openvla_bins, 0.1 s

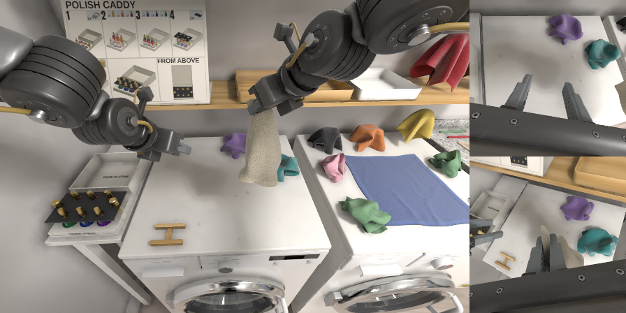R 48 -109 446, -41 15 90, 81 -40 44, 7. L -149 -22 506, 22 15 96, 95 19 -25, 50. Base. Head -3 41. Camera 558, 0 -75 -66

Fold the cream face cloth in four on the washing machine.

130 127 127 129 120 120 15 132 128 126 130 132 130 116 128 128 128 128 128
